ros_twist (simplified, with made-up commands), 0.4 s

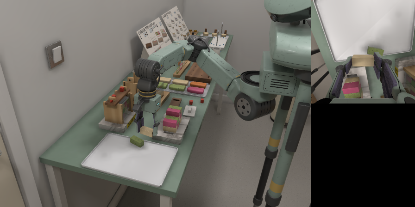R 599 149 87, 1 1 -100, 98 -18 1, 55. Base. Camera 287 972 694, 28 -83 -49, -95 -32 0

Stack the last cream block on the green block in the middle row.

twist: {linear: {x: -0.092, y: -0.188, z: 0.037}, angular: {x: 0.00, y: 0.00, z: 0.28}}
gripper: {position: 0.054}
cmd_vel: {linear: {x: 0.000, y: 0.000}, angular: {z: 0.000}}
